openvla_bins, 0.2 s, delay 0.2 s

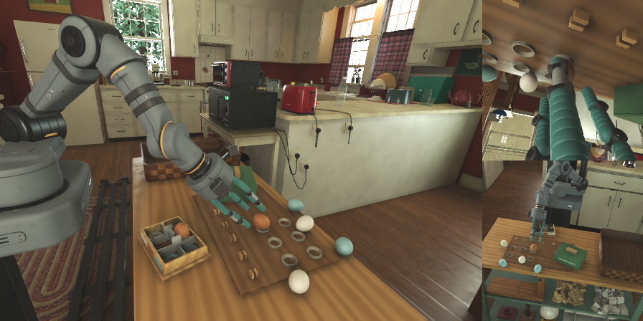R 25 141 648, 59 62 52, -81 47 35, 53. Base. Camera 434, 4 -94 -35

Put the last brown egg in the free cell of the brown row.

132 131 132 128 128 128 89 128 128 128
